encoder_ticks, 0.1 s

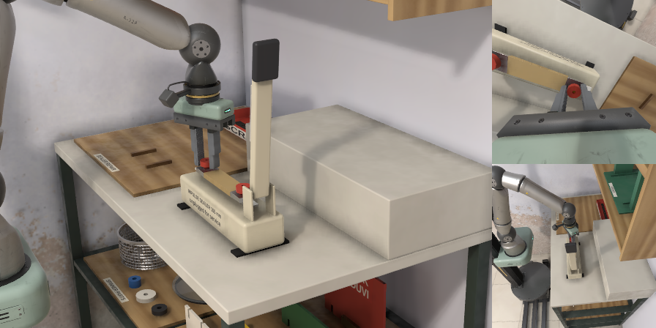R joints -17 11 -33 111 7 60 134, 460 -91 99, 0 0 -100, -45 89 0, 26. Torso joints 392. Base. Camera -122 -1436 645, 41 84 -36, 89 -46 -4
1851,2173,1671,3308,2127,2732,3575,26,392,0,0,2048

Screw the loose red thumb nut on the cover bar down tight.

1859,2173,1681,3307,2125,2732,3510,36,391,0,0,2048
